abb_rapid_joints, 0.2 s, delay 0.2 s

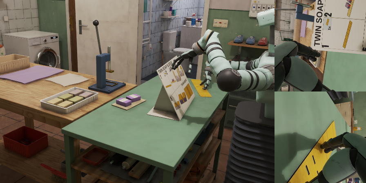R joints 26 66 -15 87 143 -96 -95, 467 -346 871, 44 28 -85, -50 86 2, 81, tips 13 -11 103, 17 89 104, 3 90 105. L joints 65 86 -20 128 112 -115 59, 449 312 1153, 19 43 -88, -91 41 0, 81, tips 13 10 103, 18 -89 104, 3 -89 105. Torso joints 232. Base. Camera 77 1581 1504, 41 -85 -34, -89 -45 3
T_ROB_R: MoveAbsJ [25.9,65.5,-15.4,86.7,143.2,-95.9,-94.7], vmax, fine, tool0;
T_ROB_R: g_MoveTo 80.6;
T_ROB_R: Set_thumb [13.4,-11.4,103.0];
T_ROB_R: Set_index [17.2,88.6,104.4];
T_ROB_R: Set_middle [3.4,89.7,105.3];
T_ROB_L: MoveAbsJ [65.0,86.3,-20.0,128.0,111.7,-115.4,59.1], vmax, fine, tool0;
T_ROB_L: g_MoveTo 80.6;
T_ROB_L: Set_thumb [12.7,10.3,103.3];
T_ROB_L: Set_index [17.8,-89.0,104.3];
T_ROB_L: Set_middle [3.4,-89.5,105.3];
Set_torso [232.4];
Set_base [0.0,0.0,0.0];

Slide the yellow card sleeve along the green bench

T_ROB_R: MoveAbsJ [24.0,67.6,-16.2,92.6,145.8,-98.0,-93.5], vmax, fine, tool0;
T_ROB_R: Set_thumb [15.3,-9.0,103.9];
T_ROB_R: Set_index [19.4,88.0,104.9];
T_ROB_R: Set_middle [3.4,89.6,105.3];
T_ROB_L: MoveAbsJ [65.0,86.2,-20.1,128.0,111.6,-115.4,59.1], vmax, fine, tool0;
T_ROB_L: Set_thumb [12.7,10.2,103.3];
Set_base [0.1,-0.2,0.0];
